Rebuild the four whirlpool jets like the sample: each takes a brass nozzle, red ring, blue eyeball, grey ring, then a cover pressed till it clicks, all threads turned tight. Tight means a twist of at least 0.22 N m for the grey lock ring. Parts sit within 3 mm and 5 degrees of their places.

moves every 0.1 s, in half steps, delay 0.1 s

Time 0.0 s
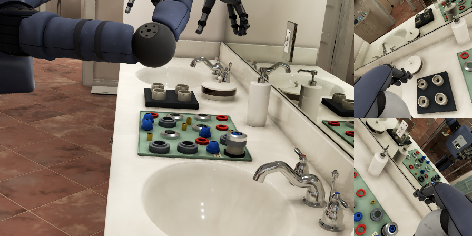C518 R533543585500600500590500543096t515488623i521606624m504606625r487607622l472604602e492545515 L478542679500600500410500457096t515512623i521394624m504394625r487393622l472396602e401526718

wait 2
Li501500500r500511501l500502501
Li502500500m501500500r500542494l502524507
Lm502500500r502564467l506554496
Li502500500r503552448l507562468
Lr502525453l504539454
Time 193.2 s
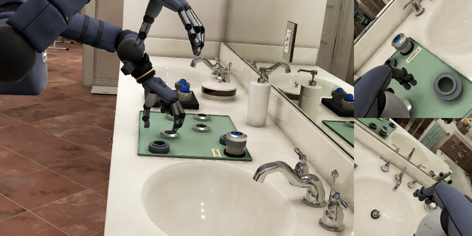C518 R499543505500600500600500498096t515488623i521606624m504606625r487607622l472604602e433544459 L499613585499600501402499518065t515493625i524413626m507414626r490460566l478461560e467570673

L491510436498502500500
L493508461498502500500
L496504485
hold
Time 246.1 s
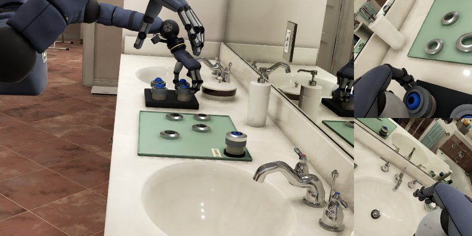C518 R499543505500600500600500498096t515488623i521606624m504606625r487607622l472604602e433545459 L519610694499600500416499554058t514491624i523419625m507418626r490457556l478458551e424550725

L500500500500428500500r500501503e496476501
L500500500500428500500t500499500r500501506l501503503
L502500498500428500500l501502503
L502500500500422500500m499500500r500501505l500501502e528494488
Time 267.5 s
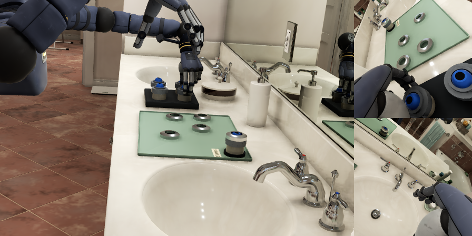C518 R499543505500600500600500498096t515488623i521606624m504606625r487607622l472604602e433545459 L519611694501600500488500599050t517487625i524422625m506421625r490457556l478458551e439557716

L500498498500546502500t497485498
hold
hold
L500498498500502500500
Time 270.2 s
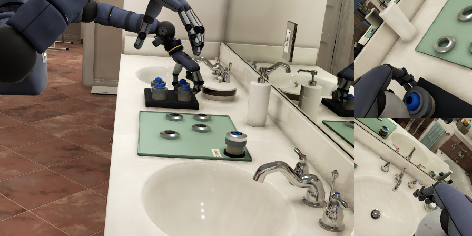C518 R499543505500600500600500498096t515488623i521606624m504606625r487607622l472604602e433544459 L519611694500600500407500537058t515490625i524417626m507417625r490459560l478460555e422550726

L500500500500428500500r500501505l501500504e506482497
L502498500500428500500r500500502
L502500500500420500500r500500501
L500502500500406500500
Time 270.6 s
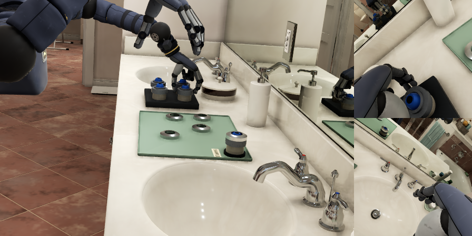C518 R499543505500600500600500498096t515488623i521606624m504606625r487607622l472604602e433544459 L519611694499600500401499484058t515490625i524417626m507417625r490460566l479461559e423547726

L500500500500396500500e563500466
L502498500502392500500
L502498500502392500500
L500500500502392500500e581504443
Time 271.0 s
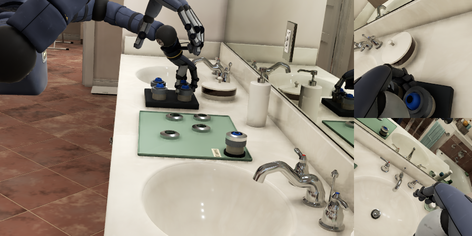C518 R499543505500600500600500498096t515488623i521606624m504606625r487607622l472604602e433544459 L519611694500600500439500421058t515490625i524417626m507417625r490460566l479461559e435547720

L498502502500392502500
L498500500500392502500
L498502498500412502500
L498500498500454502500
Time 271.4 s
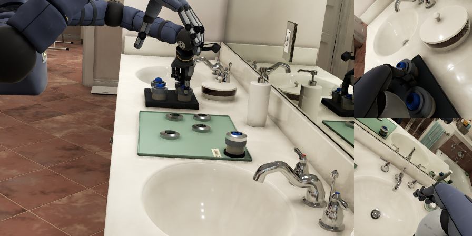C518 R499543505500600500600500498096t515488623i521606624m504606625r487607622l472604602e433544459 L519611694501600500513500401058t515490625i524417626m507417625r490460566l479461559e450550707

hold
hold
hold
hold
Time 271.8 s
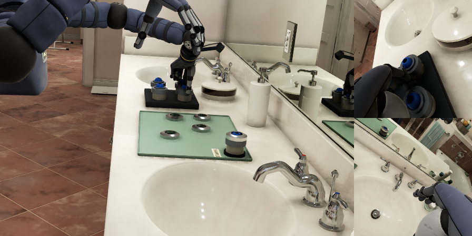C518 R499543505500600500600500498096t515488623i521606624m504606625r487607622l472604602e433544459 L519611694500600500525500403058t515490625i524417626m507417625r490460566l479461559e453551704

Lt500498500i500503500m500504500
L502500500500508500500t500496500i500505500m500505500
L502500502500542500500m500505500e481484524
Re500500500 L500500502500580500500t500496500i500505500m499500500
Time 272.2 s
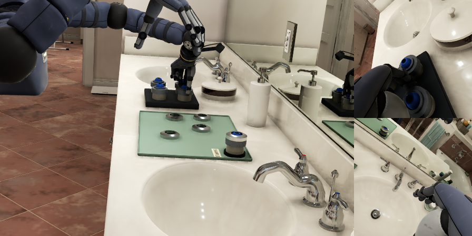C518 R499543505500600500600500498096t515488623i521606624m504606625r487607622l472604602e433544459 L519611694500600500519500402054t515488625i524420626m507420626r490460566l479461559e453551704

L500500500500600500500i500501500m500502500
L500500500498604500500t500491499i500503500m500504499r500500498l500500498
L498502500498604500500t500486498i499505499m500508498r500500497
L500500500500602500500i499506499l501500497
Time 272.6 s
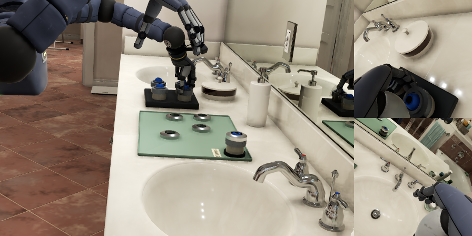C518 R499543505500600500600500498096t515488623i521606624m504606625r487607622l472604602e433544459 L519611694499600500448499414052t516487625i524421626m506420625r490460565l479460558e442548715

L500500500500602500500t499485498i499508499m500510498r500500497e427496544
L500500502498596498500r500500497l501499498
L500498502498562498500l500500498
Lr500500497l500500498
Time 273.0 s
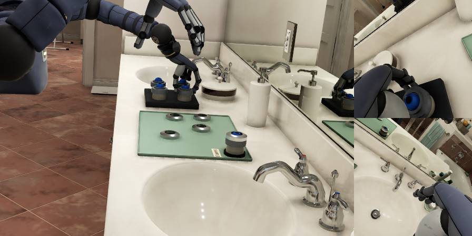C518 R499543505500600500600500498096t515488623i521606624m504606625r487607622l472604602e432544459 L519611693500600500405500468050t516487625i524422625m506421625r490460561l479460555e427547724

hold
Lt498485498r500499497l500499498
hold
hold
Lm500508498r499499498l500499498
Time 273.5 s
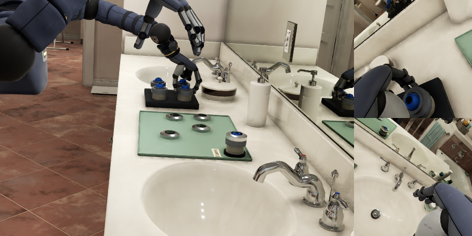C518 R499543505500600500600500498096t515488623i521606624m504606625r487607622l472604602e432544459 L519611693500600500404500472050t516487625i524422625m506422625r490459558l479459553e425547725

L499498504
hold
Lr500498499
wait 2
L499498504500516500500t498477496i499510499m500512498
L499498504500534500500t499472494i499513498m500514497
L499498504500540500500t499470493i499514497m500515496
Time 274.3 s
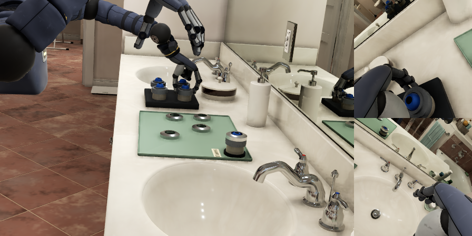C518 R499543505500600500600500498096t515488623i521606624m504606625r487607622l472604602e432544459 L519611693500600500403500476050t516487625i524422625m506422625r490457556l478458551e424548725

L499498504500540500500
Re500502500 L500498502500538500500e492494503
L500498502500538500500
L500498502500540500500
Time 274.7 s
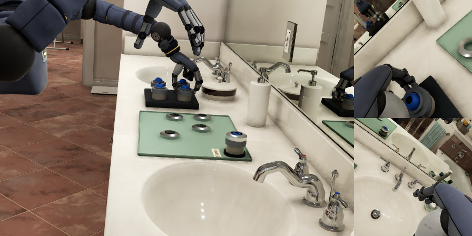C518 R499543505500600500600500498096t515488623i521606624m504606625r487607622l472604602e432544459 L519611693499600500400499505049t516486624i525423625m506422625r490457556l478458551e422547726

L499498504498540500500
L499498504498540498500
L500498502500540498500
L500498502500540500500
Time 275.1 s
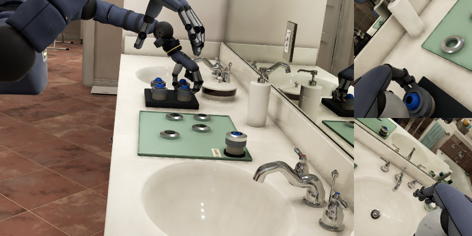C518 R499543505500600500600500498096t515488623i521606624m504606625r487607622l472604602e432544459 L519611693500600500406500534049t516486624i525423625m506422625r490457556l478458551e422548726

L502498502500540500500
L502498502500540500500
L500498502500540500500
L500498502498540500500
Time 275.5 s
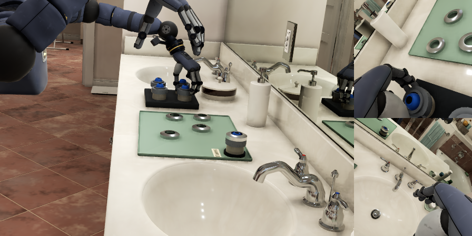C518 R499543505500600500600500498096t515488623i521606624m504606625r487607622l472604602e432544459 L519611693500600500419500559049t516486624i525422625m506422625r490457556l478458551e424551725

L502498502498540500500e526506487
L502498502500540500500
L500498502500540500500
L500498500500540500500
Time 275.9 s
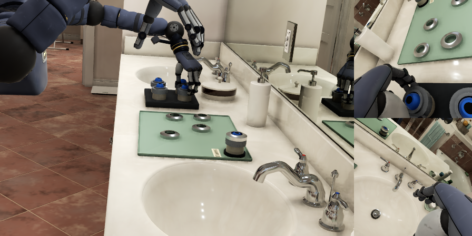C518 R499543505500600500600500498096t515488623i521606624m504606625r487607622l472604602e433544459 L519611694500600500440500580049t516486624i525422625m506422625r490457556l478458551e429553722

L502498502500540500500
L500498502500540500500t497472494i498515498m501516496
L500498500500540500500
L500498500500542500500
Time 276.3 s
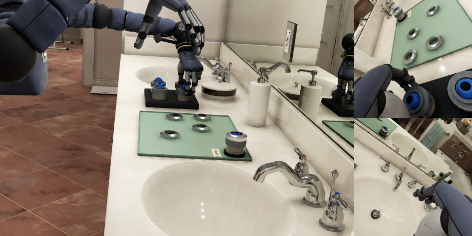C518 R499543505500600500600500498096t515488623i521606624m504606625r487607622l472604602e433544459 L519611694500600500465500594049t518486624i524422625m506422625r490457556l478458551e436555718

L500498500500540500500e540496471
L498498500500530500500
L498498500500522500500t493472493
L498500500500500500500
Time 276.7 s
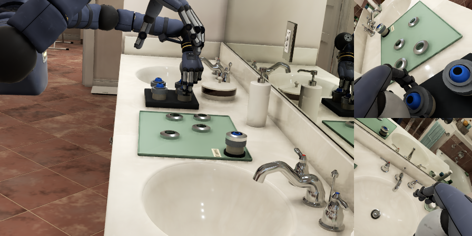C518 R499543505500600500600500498096t515488623i521606624m504606625r487607622l472604602e433544459 L519611694500600500489500599049t520486624i524422626m506422626r490457556l478458551e443555714

Lt490472493
hold
hold
hold
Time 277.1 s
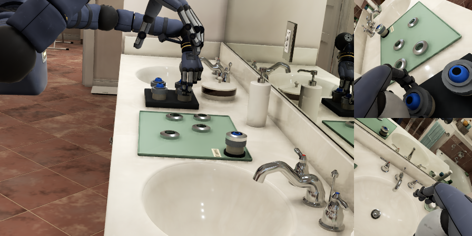C518 R499543505500600500600500498096t515488623i521606624m504606625r487607622l472604602e433544459 L519611693500600500488500599049t518486624i524422626m507422626r490457556l478458551e442555714

Lt494474495i499513498m500514496
Lt496488498i500506499m500506498
L500500502500504500500t500501500i500499500m500499500
Lt500502500i500498500m500498500
Lt499503500i500497500m500498500
L500500500t499504500i500497500m500497500
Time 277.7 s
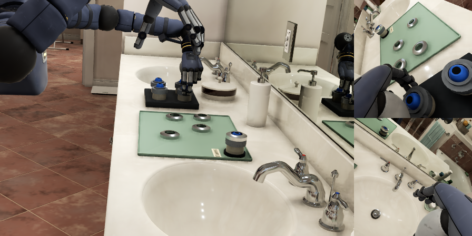C518 R499543505500600500600500498096t515488623i521606624m504606625r487607622l472604602e433544459 L519611694500600500490500599053t519488624i524420626m506420626r490457556l478458551e442555714

L500500500500502500500t498504500i500495500m500495500r500501502l500501501
L500496500t498502500i500497500m500497500r500502506l500502505
L500484498500498500500t498500500r500501504l500501504
L501468496500490500500t498499500r500503504l500501503
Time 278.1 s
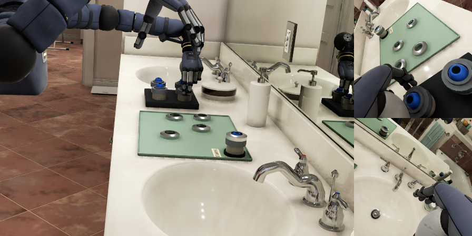C518 R499543505500600500600500498096t515488623i521606624m504606625r487607622l472604602e433544459 L519610694500600500490500600061t517492624i524416626m506416626r490458559l478460554e443555713

L504454486500468500500r500502504l501502503
L510448471500446500500
L518466446500430500500l501501503e462470529
L525494425500422500500r500500502
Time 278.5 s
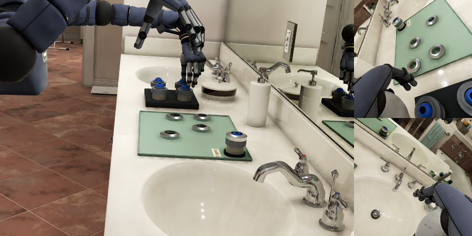C518 R499543505500600500600500498096t515488623i521606624m504606625r487607622l472604602e433544459 L521601689500600500462500593060t515491624i524416626m506416626r490461564l479462557e438551717

L527514421500424500500
L526522427500430500500r500499501l500499501e507470495
L524526433500436500500r500499501
L521528438500440498500l500499501
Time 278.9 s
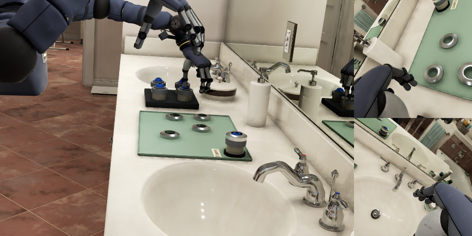C518 R499543505500600500600500498096t515488623i521606624m504606625r487607622l472604602e433545459 L526604673499600501420499560060t515491624i524416626m506416626r490460565l479461559e435546719

L518530442498442498500e536492475
L518532442498440500500e540518471
L520536440500434500500e552528459
L519536448500438498500
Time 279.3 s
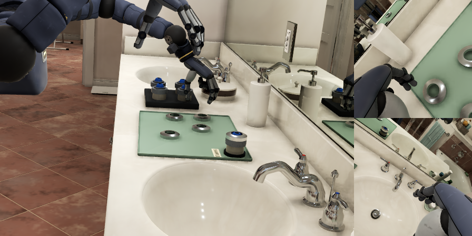C518 R499543505500600500600500498096t515488623i521606624m504606625r487607622l472604602e433544459 L530611660499600500402499520060t515491624i524416626m506416626r490460566l479461560e442544714

L515532464500452498500
L509524481500470498500
L503512494500486498500
hold
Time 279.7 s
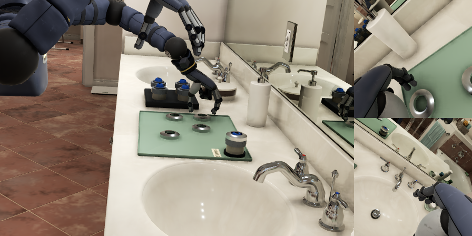C518 R499543505500600500600500498096t515488623i521606624m504606625r487607622l472604602e433545459 L533617653500600500401500490060t515491624i524416626m506416626r490460566l479461560e451548706

hold
hold
hold
hold
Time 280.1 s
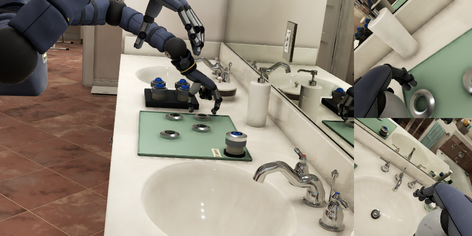C518 R499543505500600500600500498096t515488623i521606624m504606625r487607622l472604602e433545459 L533617654501600500401501489060t515491624i524416626m506416626r490460566l479461560e451549706

L498502500
hold
L498502500500500502500
L500500500
hold
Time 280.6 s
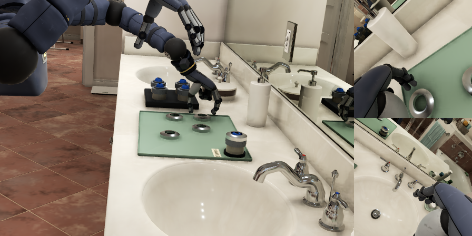C518 R499543505500600500600500498096t515488623i521606624m504606625r487607622l472604602e433545459 L533617654500600500401500489060t515491624i524416626m506416626r490460566l479461560e452549706

L500500500
L500514500
L502526502500498500500
L502526502
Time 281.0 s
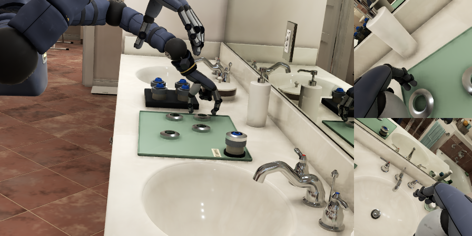C518 R499543505500600500600500498096t515488623i521606624m504606625r487607622l472604602e433545459 L533618653500600500401500489060t515491624i524416626m506416626r490460566l479461560e452549705

L502518500
hold
hold
L498504500498500500500
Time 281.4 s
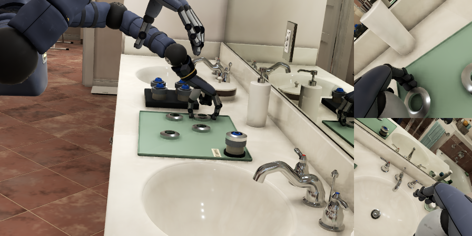C518 R499543505500600500600500498096t515488623i521606624m504606625r487607622l472604602e433545459 L533622654500600500401500488060t515491624i524416626m506416625r490460566l479461560e452552705

hold
hold
Lt500496500i500504500m500504500
Lt500495500m500505500
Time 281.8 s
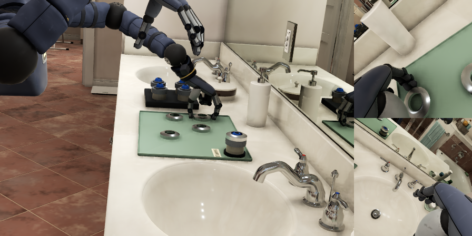C518 R499543505500600500600500498096t515488623i521606624m504606625r487607622l472604602e433545459 L533622654501600500401501488060t515491624i524416626m506416625r490460566l479461560e452552705

Li500505500
Lt500495500i500505500m500505500
Li500505500m500505500
Lt500501500i500500499m500505500
Li500499500m500505500
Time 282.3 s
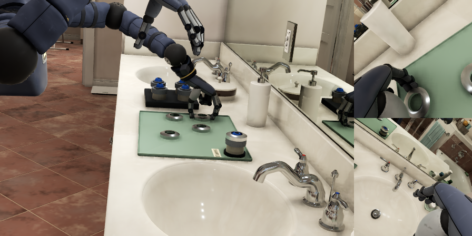C518 R499543505500600500600500498096t515488623i521606624m504606625r487607622l472604602e433545459 L533622654501600500401501488054t515489624i524421626m506419625r490460566l479461560e452552705

Lm500505500
Lm500505500
Lt500495500i500502500m500502500
Lt500491500i499504500m500504499r500500497l500500497
Ll501500497
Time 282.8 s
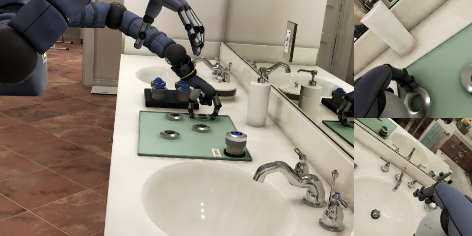C518 R499543505500600500600500498096t515488623i521606624m504606625r487607622l472604602e433545459 L533622654501600500401501488053t515489624i524421626m506420626r490460566l479461560e452552705

Li499504500m500505499r500500497
L498490502i500504499m500506499r500500497l501499498
L495474505500498500500r500500497l500500498
L489452519500494500500m500505499l500500498e488470514
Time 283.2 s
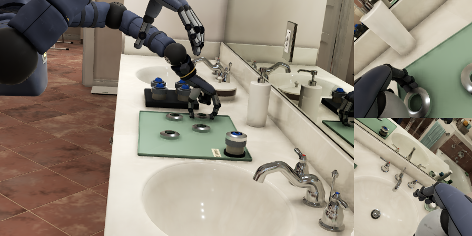C518 R499543505500600500600500498096t515488623i521606624m504606625r487607622l472604602e433545459 L533621654500600500401500488051t515488625i524422625m506421625r490460562l479460556e452551705

L479438533500490500500t501492499r500500497l500500498e477460523
L463434560500488500500
L446442581500486502500
L440452597500484500500r500499499l500499499
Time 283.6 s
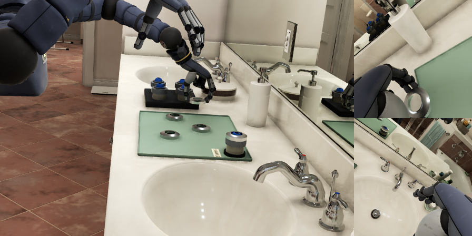C518 R499543505500600500600500498096t515488623i521606624m504606625r487607622l472604602e433545459 L527608663501600500402500481051t515488624i524422625m506422625r490460559l479460554e446545711

L435466602500484500500e411484556
L435476604500484502500
L435484604500484502500t500492499r499499499l500499499
L435490604500484500500
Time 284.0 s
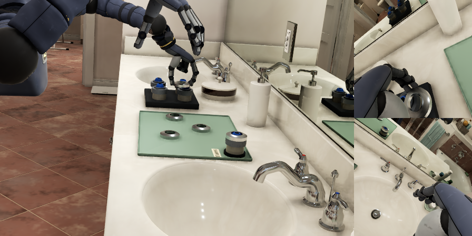C518 R499543505500600500600500498096t515488623i521606624m504606625r487607622l472604602e433545459 L513601685500600499405500469051t515488624i524422625m506422625r490459558l478459553e427542724

L435494604502484500500
L438498596502486502500e412506522
L446502585500486502500e425506514
L459508565500490500500e440506508
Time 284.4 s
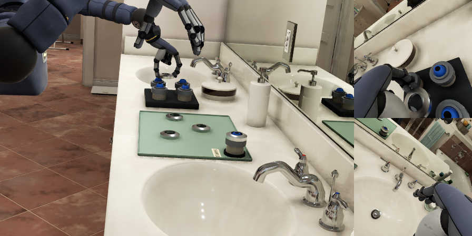C518 R499542505500600500600500498096t515488623i521606624m504606625r487607622l472604602e433545459 L500600706500600500409500458051t515488624i524422625m506422625r490458558l478458552e406544730

L471512546500492500500
L487506524
hold
hold
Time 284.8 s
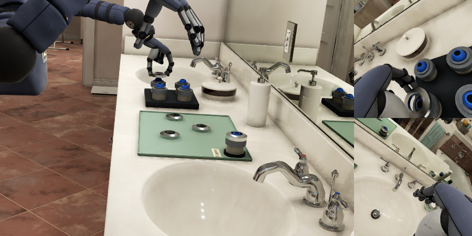C518 R499543505500600500600500498096t515488623i521606624m504606625r487607622l472604602e433545459 L494602715501600499411500454051t515488624i524422625m506422625r490458558l478458552e396545732

hold
hold
L500512498
L500522498
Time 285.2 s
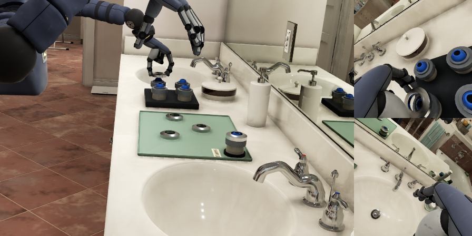C518 R499543505500600500600500498096t515488623i521606624m504606625r487607622l472604602e433544459 L494602715500600500411500454051t515488624i524422625m506422625r490458558l478458552e396545732

L500524498
L500518500
L500512500
L500506500
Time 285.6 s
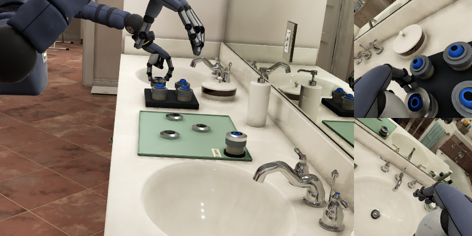C518 R499543505500600500600500498096t515488623i521606624m504606625r487607622l472604602e433544459 L494607715500600500411500454051t515488624i524422625m506422625r490458558l478458552e397546732

hold
L500502500
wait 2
Lt500496500i500501500m500502500
Lt500500501i500500501m500500501
L500502500500502500500t500502500i500498500m500498500
Lt500503500i500497500m500497500
